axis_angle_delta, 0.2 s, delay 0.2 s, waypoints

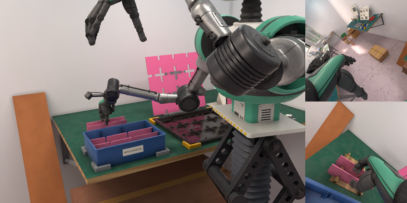R 459 -475 103, 1 -10 -100, 22 -97 9, 26, tips 15 26 124, 24 67 125, 6 66 125, -10 40 66, -21 39 60. L 428 171 534, 0 1 -100, -100 0 0, 96, tips 15 12 123, 21 -106 124, 4 -106 125, -13 -107 122, -28 -104 102. Base. Camera 486 895 592, -18 -94 -29, -98 19 -3

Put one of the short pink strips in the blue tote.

right position: 0.0 0.0 -1.9; rotation: 0.72 -0.14 0.68 0.6; gripper: 1.6; thumb: 0.0 0.4 0.0; index: 0.0 -0.6 0.0; middle: 0.0 -0.8 0.0; ring: 0.0 0.0 -0.1; little: 0.0 0.0 0.0
left rotation: -0.83 0.56 0.05 0.4
base: 0.0 0.0 0.1
